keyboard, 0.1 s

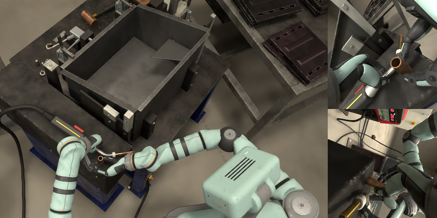R -75 1165 368, -68 51 53, -61 0 -79, 14, tips 13 25 104, 18 52 105, 3 52 105. L -103 1181 427, 0 100 0, -54 0 -84, 8, tips 12 -28 104, 17 -48 105, 6 -49 105. Camera 1982, 12 88 46, 99 -14 0

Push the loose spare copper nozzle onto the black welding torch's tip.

R> r1 x14 thumb 0 1 -1 L> x8 middle 0 -2 1
